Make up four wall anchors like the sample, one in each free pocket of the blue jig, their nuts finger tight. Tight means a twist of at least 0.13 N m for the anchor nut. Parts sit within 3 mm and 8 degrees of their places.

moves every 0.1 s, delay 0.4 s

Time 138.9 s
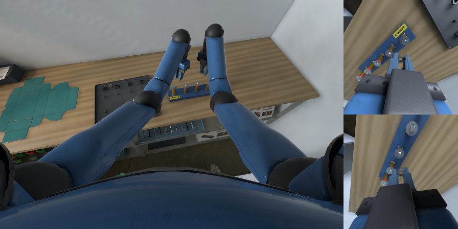C562 R548650400500600500424500565018e552612322 L511650391499600500424499565018e480605319

hold
hold
hold
hold
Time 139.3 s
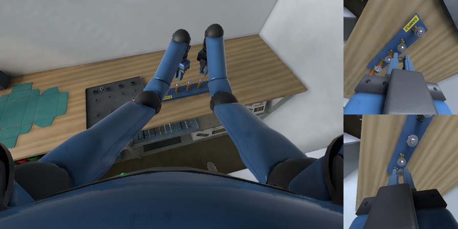C562 R548650400500600500424500565018e552612323 L512650391500600500424500565018e480605319

hold
hold
R499501500 L499501500
R500504499 L500503499
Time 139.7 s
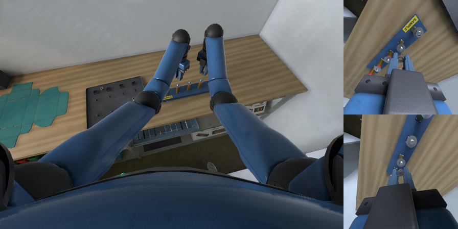C562 R548650400500600500424500565018e551612323 L511650391500600500424500565018e479605319

R500505499 L500505499
R499504500 L499504500
L499502500
hold
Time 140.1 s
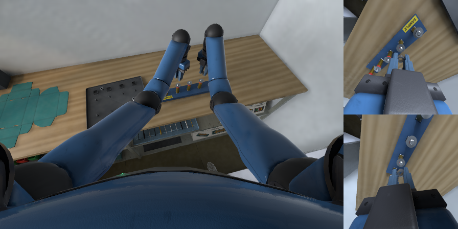C562 R548650400500600500424500565018e552612323 L512650391500600500424500565018e480605319

hold
hold
hold
hold
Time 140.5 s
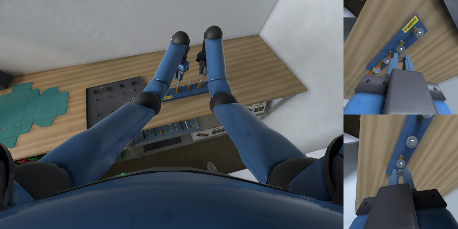C562 R548652400500600500424500565018e551612322 L511652391500600500424500565018e479606318

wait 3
R501500499
hold
L501499499
hold
L500500500
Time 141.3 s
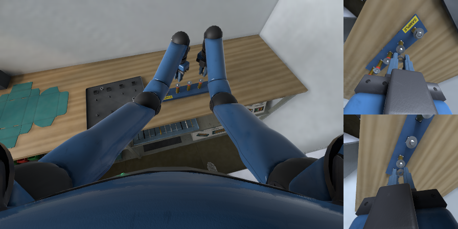C562 R548652400500600500424500565018e551612322 L511652391500600500424500565018e479606318

hold
R500503500 L500503500
R500509500 L500509499
R500516500 L499517499
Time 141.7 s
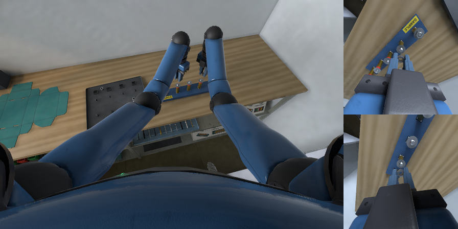C562 R548652400500600500424500565018e551613322 L511652391500600500424500565018e479606318

R500522500 L499523500
R499521500 L499521500
R499514500 L500514499
R500507500 L500507499
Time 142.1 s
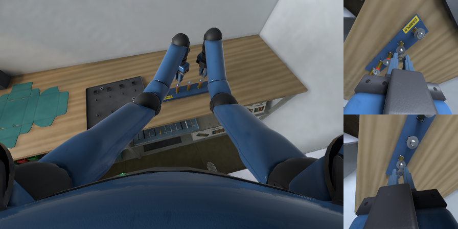C562 R548656400500600500424500565018e551613322 L511656391500600500424500565018e479607318

L500503499
hold
hold
R500500500500524500500 L500501500500524500500
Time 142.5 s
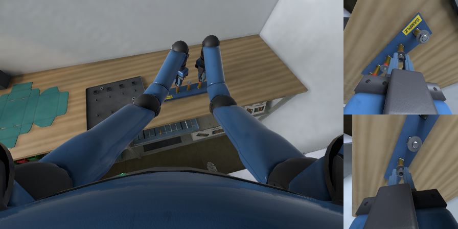C562 R548662400500600500424500565018e551614321 L511663390500600500424500565018e479608317

R500500500500548500500 L500500500500548500500
R500500500500556500500 L500500500500557500500
R500500500500557500500 L501500500500558500500
R501500500500557500500 L501500500500557500500
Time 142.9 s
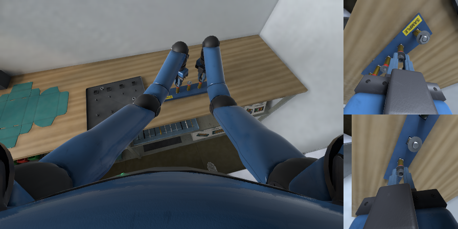C562 R548663400500600500434500575018e552615321 L511663391500600500434500575018e479608317

R501500501500557500500 L501500500500557500500
R501500501500557500500 L501500500500557500500
R501500500500557499500 L501500500500557500500
R501500500500557499500 L500500500500557500500
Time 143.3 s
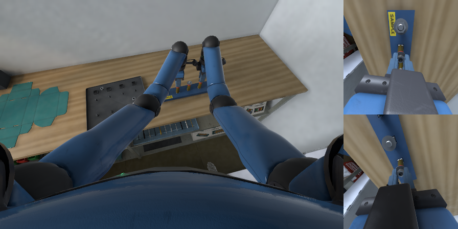C562 R548663400500600500515500599018e552615321 L511663391500600500515500599018e479608317

R501500500501557499500 L500500500500557500500
R501500500501557499500 L500500500500557500500
R501500500500557499500 L501500499500557500500
R501500500500557500500 L501500499500557500500
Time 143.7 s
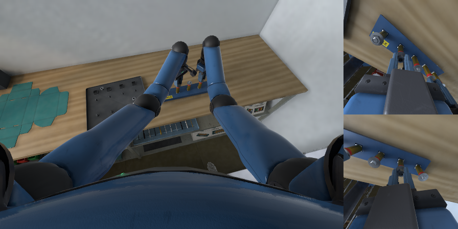C562 R548663400500600500585500552018e552614321 L511663391500600501585500552018e479608317

R501500500501557500500 L501501500499557500500
R501500500501557499500 L500501500499557500500
R501500500500557499500 L500500499500557500500
R501500500500557500500 L500500499500557500500
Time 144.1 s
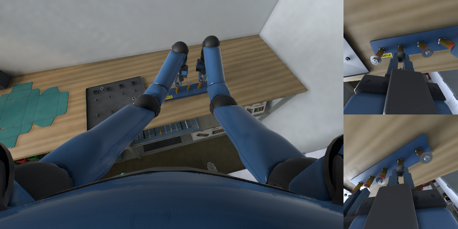C562 R548663400500600500595500468018e552614321 L511663391500600501595500468018e479608317

R501500500500557500500 L500500499500557500500
R500500500500557499500 L500500499500557500500
R500500500501557499500 L500500500500557501500
R500500500501557499500 L500500500500557501500
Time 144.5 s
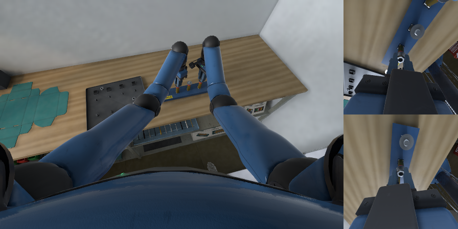C562 R548663400500600500537500407018e552614321 L511663391500600500536500407018e479608317

R500500500501557499500 L500500500500557500500
R500500500501557499500 L500500500500556500500
R500500500501553500500 L500500500500553500500
R501500500500533500500 L500500500500533500500
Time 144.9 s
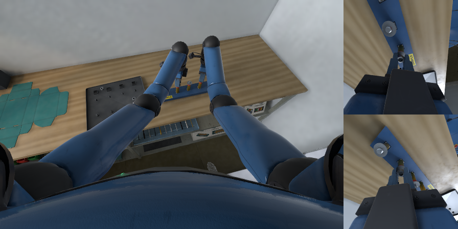C562 R548663400500600500462500407018e552614321 L511663391500600500462500408018e479608318

L500500500500511500500
R501500500500502499500
hold
hold
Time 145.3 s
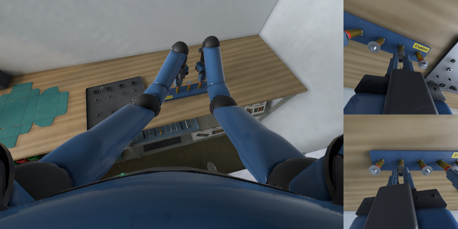C562 R548663400500600500406500465018e552615321 L511663391500600500406500465018e479608318

R500500500501500499512 L500500500500500500512
hold
R501500500500500500500
hold
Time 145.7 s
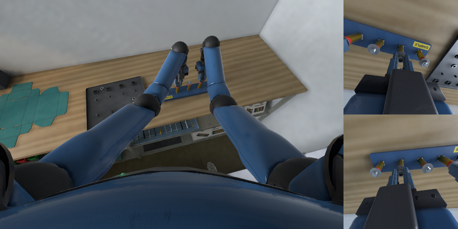C562 R548663400500600500406500467018e552614321 L511663391500600500406500466018e479608318

hold
hold
R499499500500496500500 L500500499501496500500
R499499500500475500500 L500500499500476500500
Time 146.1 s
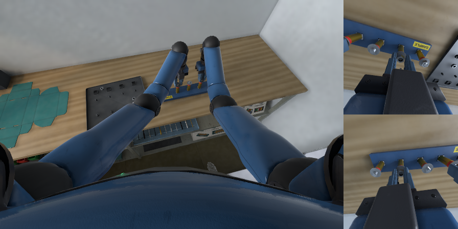C562 R548663400500600500406500467030e552615321 L511663391500600500406500466030e479608318

R499500500500454500500 L500499500500454500500
R500500500500445500500 L500499501500445500500
R500500500500443500500 L500500500500444500500
R500500500500443500500 L500499500500443500500
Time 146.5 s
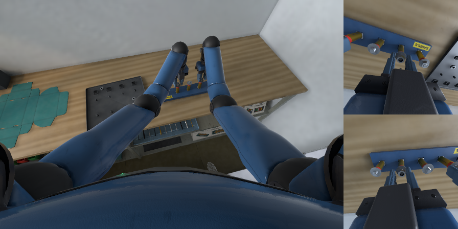C562 R548663400500600500412500452030e552614321 L511663390500600500412500452030e479608317

R500500499500443500500 L500499499500443500500
R500499499500443500500 L500500499500443500500
R500499500500443500500 L500500500500443500500
R500499500499443500500 L500500500500443500500
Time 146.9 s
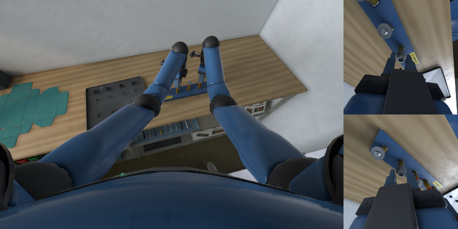C562 R548663400500600500479500402030e551615321 L511663391500600500479500402030e479608317

R500500500499443500500 L500499500500443500500
R500500500500443500500 L500500499500443500500
R500500500500443500500 L500500500500443500500
R500499499500443500500 L500500500500443499500
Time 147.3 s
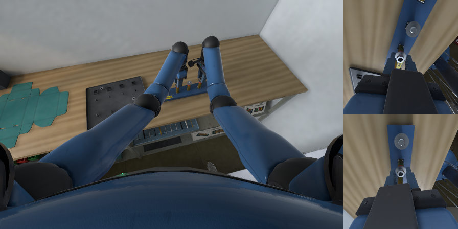C562 R548663400500600500561500421030e551614321 L511663391500600500561500421030e479608318

R500499499500443500500 L500499500500443499500
R500500500499443500500 L500500499500443500500
R500500500499444500500 L500499499500443500500
R500499500500444500500 L500500500500443500500
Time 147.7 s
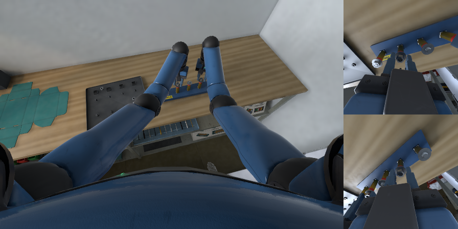C562 R548663400500600501600500496030e551615321 L511663391500600500600500496030e479608318

R500500499500443500500 L500500500500443500500
R500500499500443500500 L500499500500443500500
R500499500500443500500 L500499499500443500500
R500499500500443500500 L500499500500443500500
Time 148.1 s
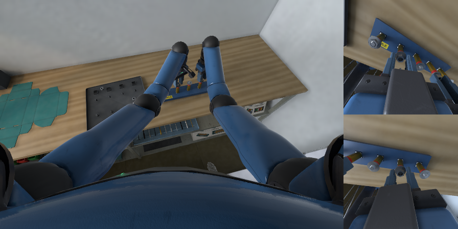C562 R548663400500600500568500574030e552615321 L511663391500600500567500574030e479608317

R500500500500443500500 L500500500500443500500
R500500500499443500500 L500500500501443500500
R500499500500447500470 L500500499501447500470
R500499499500467500500 L500500499500468500500
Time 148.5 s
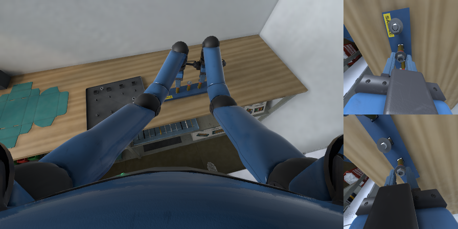C562 R548663400500600500487500599030e552615321 L511663391500600500486500599030e479607318

R500500499500489500500 L500499500500489500500
hold
R500500500500500500500
hold
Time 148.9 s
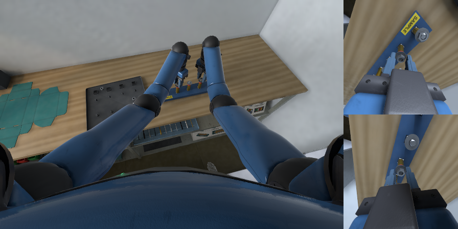C562 R548663400500600500425500566030e552615321 L511663390500600500425500566030e479608317

R500500500500504500500 L500500499500504500500
R500500500500524500500 L500500499500524500500
R500500500500546500500 L500500500500546500500
R500500500501555500500 L500500500500555500500
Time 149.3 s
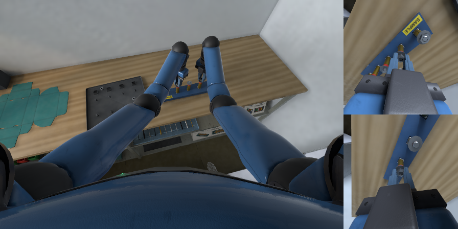C562 R548663400500600500424500565018e552614321 L511663391500600500424500565018e479608317

R500500500501557500500 L500500500500557500500
R500500500500557500500 L500500500500557500500
R500500500500557500500 L500500500500557500500
R500500500500557500500 L500500500500557500500
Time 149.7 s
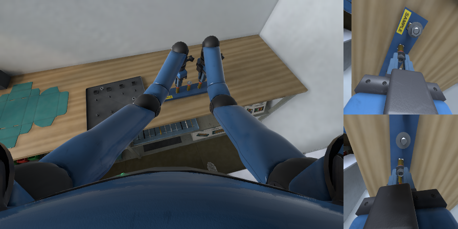C562 R548663400500600500472500596018e552614321 L511663391500600500472500596018e479608317

R500500500501557499500 L500500500500557500500
R500500500501557499500 L500500500500557500500
R501500500501557500500 L500500500500557500500
R501500501500557500500 L500500500500557500500
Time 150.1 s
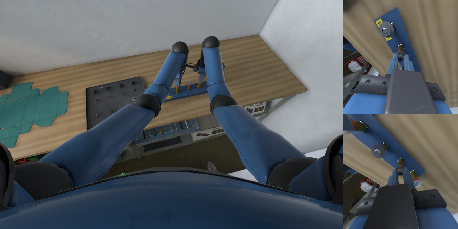C562 R548663400500600500555500583018e552614321 L511663391500600500555500583018e479608318

R501500501500557499500 L500500500500557500500
R501500500501557499500 L501500500500557500500
R501500500501557499500 L501500500500557500500
R501500500500557499500 L501500500500557500500
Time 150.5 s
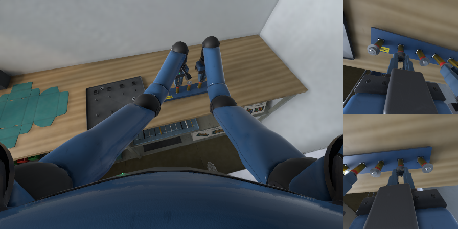C562 R548663400499600500599501511018e552614321 L511663391500600500599500511018e479608318

R501500500500557499500 L500500500500557500500
R501500500501557499500 L500500500500557500500
R501500500501557499500 L501500500500557500500
R500500500500557500500 L501500500500557500500
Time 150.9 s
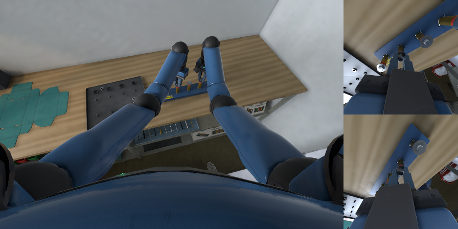C562 R548663400500600500573500431018e552614321 L511663391500600500573500431018e479607318

R500500500500557500500 L501500499500557500500
R501500500501557500500 L500500499500557499500
R501500500501557499500 L500500500500557499500
R500500500500557499500 L501500500500557500500
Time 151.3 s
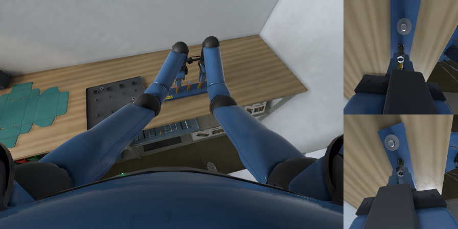C562 R548663400500600500494500400018e552614321 L511663391499600500494500400018e479607318

R500500500500553499500 L501500499500553500500
R501500500501533500500 L500500499500533500500
R501500500501511500500
L500500500499502500500
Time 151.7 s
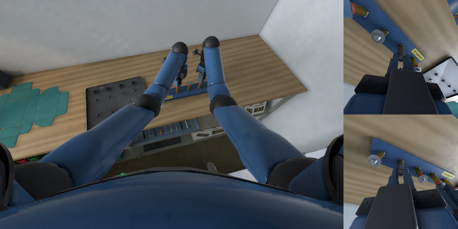C562 R548663400500600500420500441018e552614321 L511663391500600501420500441018e479608317

hold
hold
R500500500500500499512 L500500499500500500512
hold
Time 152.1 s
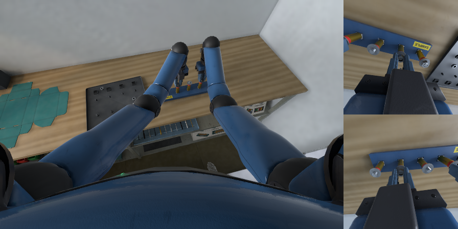C562 R548663400499600500406499466018e552615321 L511663391500600501406500466018e479608317

hold
hold
hold
hold
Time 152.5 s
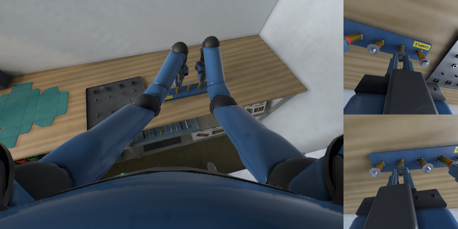C562 R548663400500600500406500466018e552614321 L511663391500600500406500467018e479608317

R500499500500496500500 L500499500500496500500
R500499500500476500500 L500499500500475500500
R500500500500455500500 L500499500500454500500
R500500499500445500500 L500500500500445500500
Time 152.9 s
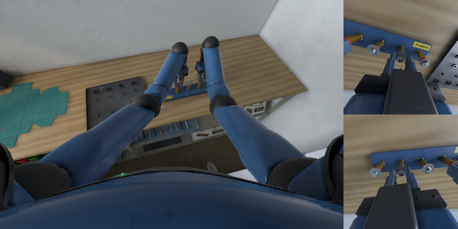C562 R548663400500600500406500466030e551614321 L511664390500600500406500467030e479608317

R500500499500443500500 L500500500500443500500
R500499500500443500500 L500500499500443500500
R500499500499443500500 L500499499500443500500
R500499500499443500500 L500500500500443500500
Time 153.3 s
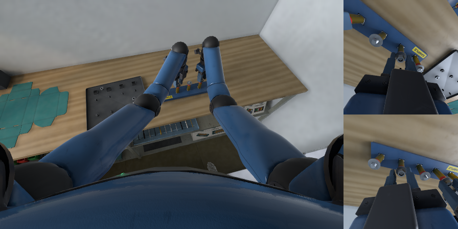C562 R548663400500600500440500420030e551615321 L511664391500600500440500420030e479608317

R500500500500443501500 L500500500500443500500
R500500500500443501500 L500500500500444500500
R500500499500443500500 L500499499500443500500
R500499499500443500500 L500499499500443500500
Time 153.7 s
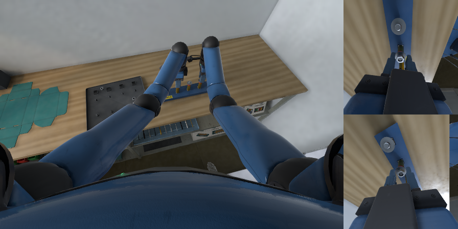C562 R548663400501600500522500403030e551614321 L511664391500600500522500403030e479608318

R500500499499443500500 L500500500500443500500
R500500500500443500500 L500500500500443500500
R500499500500443500500 L500499500500443500500
R500499500500443500500 L500500500500443500500
